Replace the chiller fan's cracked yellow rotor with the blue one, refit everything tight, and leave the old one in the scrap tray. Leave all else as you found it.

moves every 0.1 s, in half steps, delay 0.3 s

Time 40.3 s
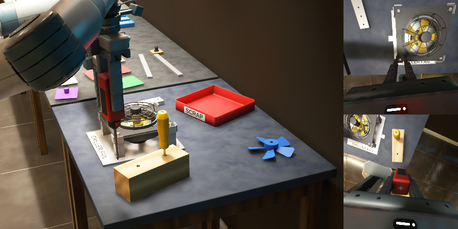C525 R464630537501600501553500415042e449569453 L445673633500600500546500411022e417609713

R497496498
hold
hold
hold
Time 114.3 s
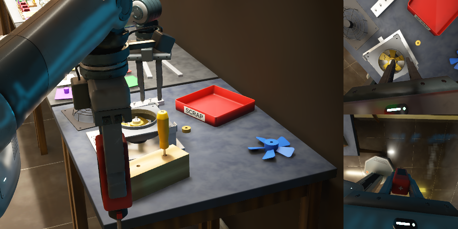C525 R479610423500600500523500403042e439565351 L479664626501600501600499494038e410620667

L490558497
L498542499
L498524499
hold
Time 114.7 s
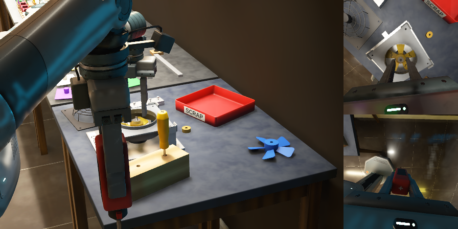C525 R479610422500600500523500403042e439565351 L470676622500600501599500488038e399614668

hold
hold
L500498500500500500462
hold
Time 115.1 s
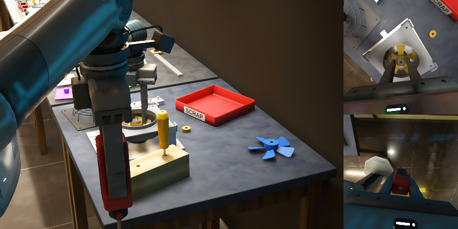C525 R479610423500600500523500403042e439565351 L470680622500600500599500488038e399614668

hold
hold
hold
hold
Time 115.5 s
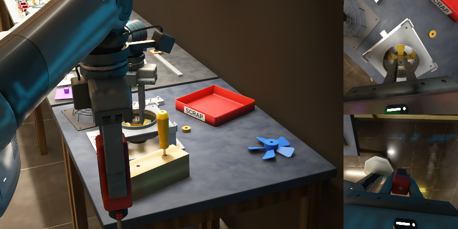C525 R479610423500600500523500403042e439565351 L470680622499600500599501488022e399614668

L498486499
L498472499
L498454499
L501442498
L526436499
L556440501
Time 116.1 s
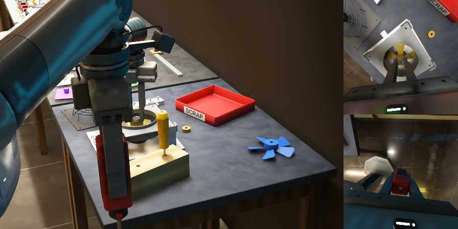C525 R479610423500600500523500403042e439565351 L470677622500600500599500488022e399614668

L588464502
L607492501
L612518500e606556475
L611536502e596544472
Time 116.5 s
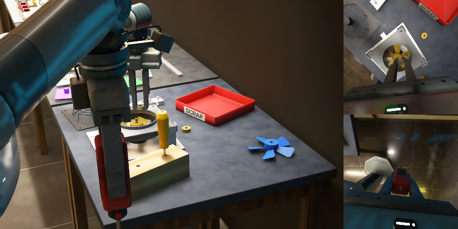C525 R478610422501600500523500403042e439565351 L476668622500600500599500488022e404617667

L605550500502500497500
L599564502
L588580502
L573590502
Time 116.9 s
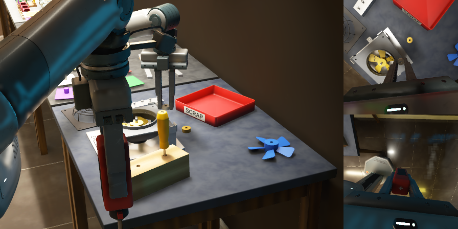C525 R479610423500600500523500403042e439566351 L495670622499600500599501488022e423627663

L550590502
L529580501
L513562501
L504542500
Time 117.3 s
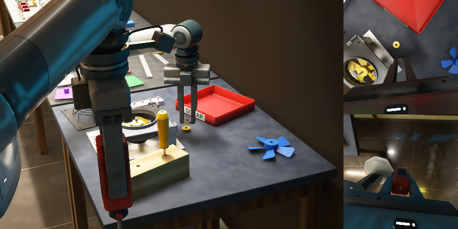C525 R479610422500600500523500403042e438566351 L509684622499600500599501488022e434635658

L500528500
L497518501
L497510501
hold
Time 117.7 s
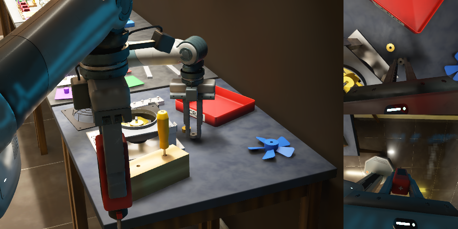C525 R479610422500600500523500403042e438566351 L512694622500600500599500488022e436640656

hold
L498498499500500500516
hold
hold
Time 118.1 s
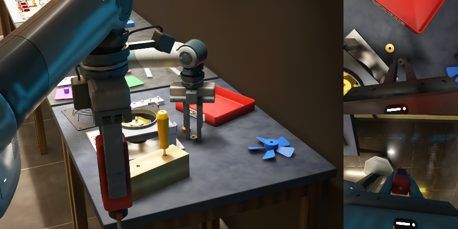C525 R479610422500600500523500403042e438566351 L512696623500600500599500488022e435640656

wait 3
L497478501
L497452501500502500486
L489416498500504500500
L479392497500506500500e503450511
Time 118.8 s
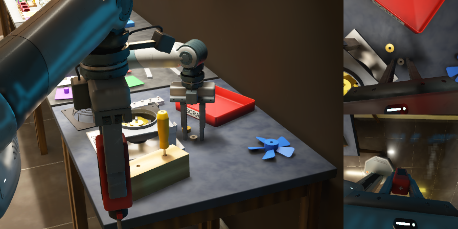C525 R479610422500600500523500403042e438566351 L512696622500600500599500488038e435641656

L453386493500508500500e482434522
L426396490500510500500e466434526
L399422486500510500500e439448531
L387450483499510502500e422460532
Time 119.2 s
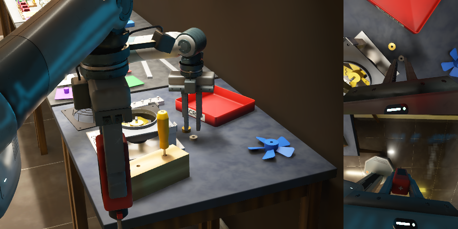C525 R479610423500600500523500403042e438566351 L511685622500600500599500486024e436636657

L391486483499508502500
L408514486499506502500
L440536492499504502500
L468542495
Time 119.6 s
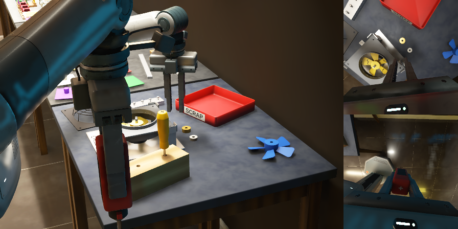C525 R479610422500600500523500403042e438566351 L497670620501600501598499480024e427626662

L489538498
L497528498
L498516499
hold
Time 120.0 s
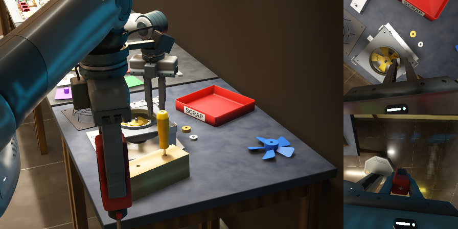C525 R478610422500600500523500403042e439565351 L485674619501600501597500478024e416623665

hold
hold
L498498499500500500476
hold
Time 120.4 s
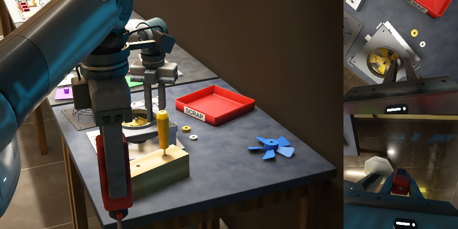C525 R479610423500600500523500403042e439565351 L485678618500600500597500477024e415624665

hold
hold
hold
hold
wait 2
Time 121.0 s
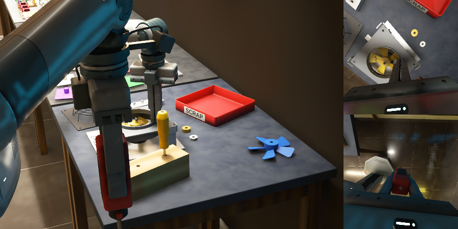C525 R479610422500600500523500403042e439565351 L485678618500600500597500477004e415624665

L497476501
L497452501
L497422501
L501406498
L515388490500498500500
L531382479500494500500
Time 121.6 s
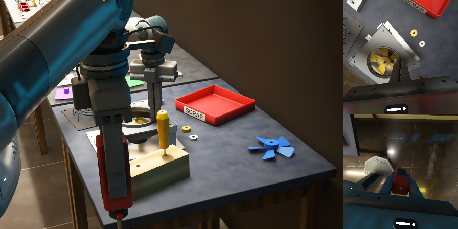C525 R479610423500600500523500403042e439565351 L485675618500600500597500477004e416623665

L552392468500492500500e601478472
L566408460500490500500e603458469
L583426452500490500500e607440462
Re502500501 L596436446500490500500e610442454
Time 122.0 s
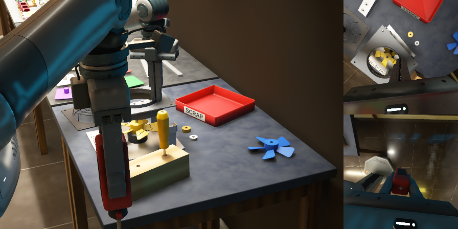C525 R479610423501600500523500403042e439565351 L487658617500600500598500479004e423622664

L608452437501490498500e611440443
L615466434501490498500e603436441
L619488431501490498500e593434439
L618508433501490498500e585434437
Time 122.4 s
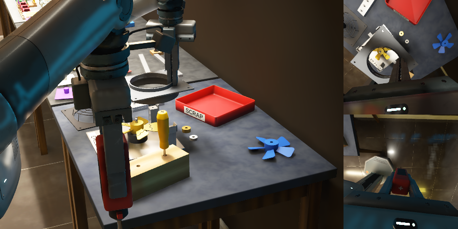C525 R479610422500600500523500403042e439566351 L500645610499600500599500484004e441614658

L613536437501490498500e578454437
L602560443499490497500
L587588452499490497500
L570608461499490497500
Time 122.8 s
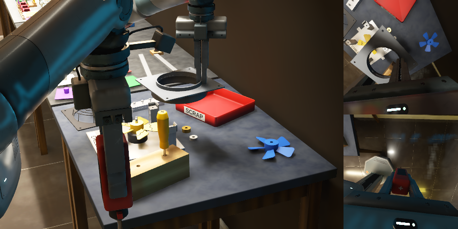C525 R479610422500600500523500403042e438566351 L520641599499600500600501490004e458603648

L549626473499490497500
L529636483498490499500
L514630492e509564494
L504616498500496500500e505552496
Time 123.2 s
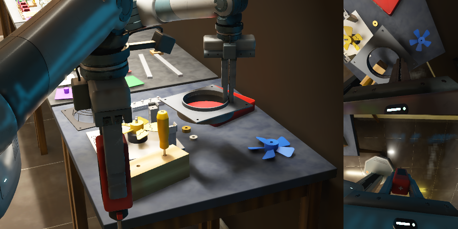C525 R479610422500600500523500403042e438566351 L536654590500600500600500496004e469603638

L500592500
L497574501
L496554500
L497540501
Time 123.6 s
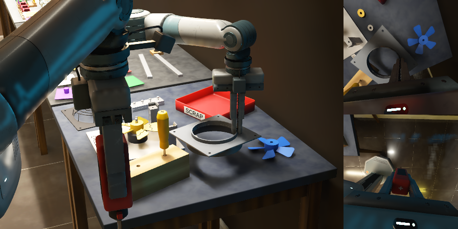C525 R479610422500600500523500403042e438566351 L541675587500600500600500501004e471613637

L497524501
L497510501
hold
hold
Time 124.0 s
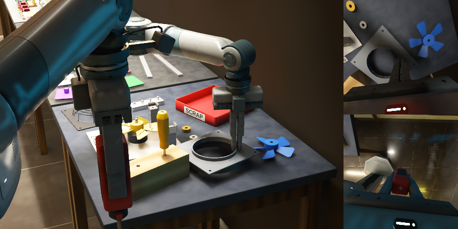C525 R479610422500600500523500403042e438566351 L541687587500600500600500501004e471618637

L497500501500500500521
hold
hold
hold
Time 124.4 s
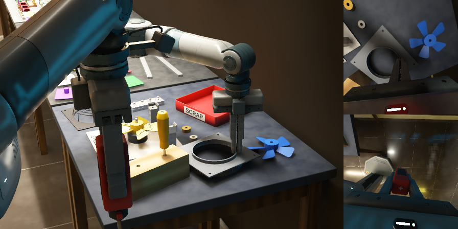C525 R479610422500600500523500403042e438566351 L541688587500600500600500501004e471619637

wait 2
L497476501
L492452502500500500532
L465432516500502500500
L431426533
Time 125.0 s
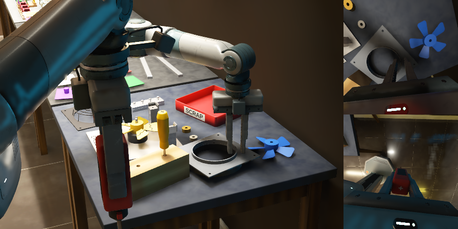C525 R479610422500600500523500403042e438566351 L541688587500600500600500501025e471619637

L400434549500504500500e425468567
L383446558500504500500
L374460562500506500500
L371468562499506502500
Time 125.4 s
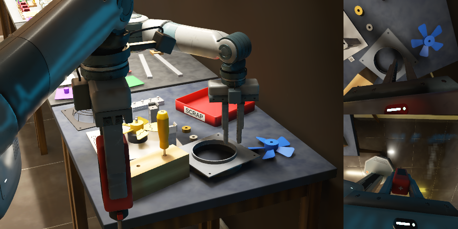C525 R479610422500600500523500403042e438566351 L536680589500600500600500500025e468616640

L371474562
L371476562499504502500
L368480563499504502500
L368484563499506502500
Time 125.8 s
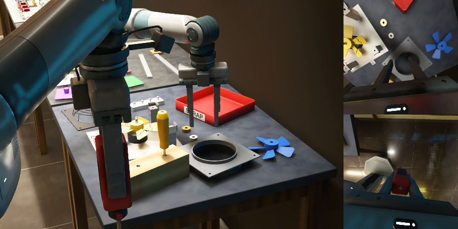C525 R479610422500600500523500403042e438566351 L516672599501600501600499497057e450612653

L368490563
L369498561501506503500
L379512558
L395528551501504503500
